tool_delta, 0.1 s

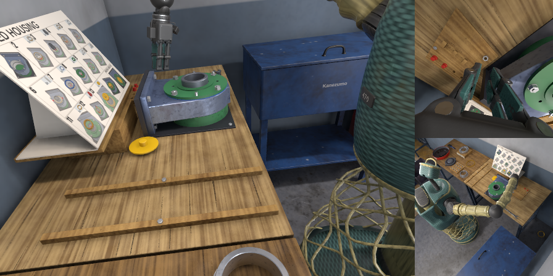R -205 279 949, -19 97 -13, 57 1 -82, 23. Base. Camera 1266, -5 55 83, 100 9 0

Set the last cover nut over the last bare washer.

R491500496500476502500 B500500500
